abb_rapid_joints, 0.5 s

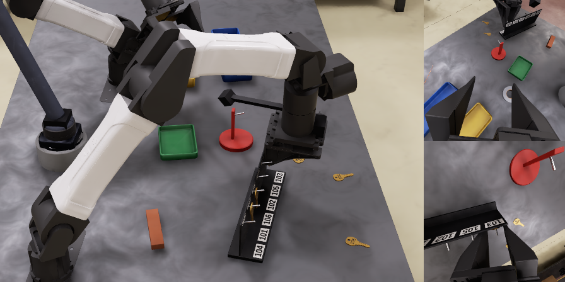R joints 30 41 64 69 79 39, 410 -32 62, 0 21 -98, 14 97 21, 32. L joints -30 -56 146 74 45 104, 223 221 157, 52 -51 -68, -76 -65 -9, 75. Camera 398 -1070 868, -7 80 -60, 100 9 0
T_ROB_R: MoveAbsJ [29.8,41.0,63.7,69.2,79.3,38.7], vmax, fine, tool0;
T_ROB_R: g_MoveTo 31.7;
T_ROB_L: MoveAbsJ [-30.4,-56.1,146.1,74.2,45.1,104.3], vmax, fine, tool0;
T_ROB_L: g_MoveTo 75.0;

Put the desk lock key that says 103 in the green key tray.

T_ROB_R: MoveAbsJ [30.0,40.6,64.7,68.4,79.3,38.8], vmax, fine, tool0;
